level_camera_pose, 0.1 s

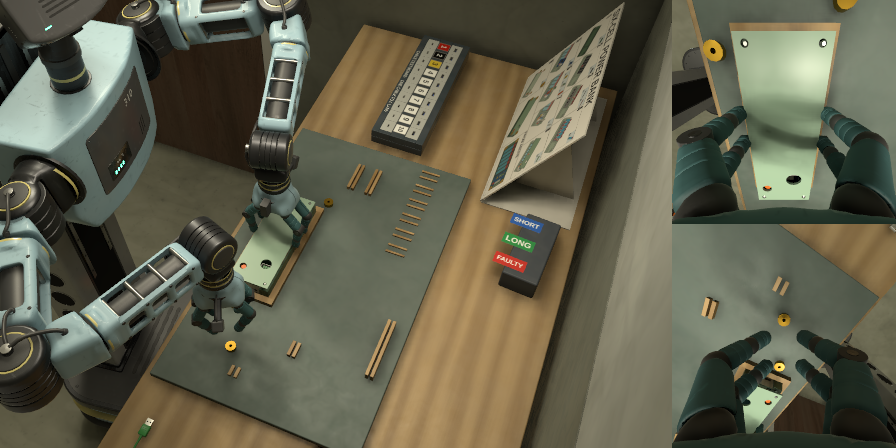R -194 1105 624, 0 100 0, -99 0 -12, 26, tips 19 -21 131, 19 21 131, -19 21 131, -19 -21 131. L -114 1141 849, 0 100 -1, 92 0 -40, 75, tips 18 45 131, 19 -46 131, -19 -45 132, -19 45 132. Base. Camera 1199, 0 80 60, 100 0 0
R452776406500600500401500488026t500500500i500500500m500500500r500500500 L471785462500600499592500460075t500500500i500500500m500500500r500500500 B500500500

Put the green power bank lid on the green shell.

R452776406500600500401500488025m500501500 L471786462500600499592500460060t500488500i500519499m500518499r500480499
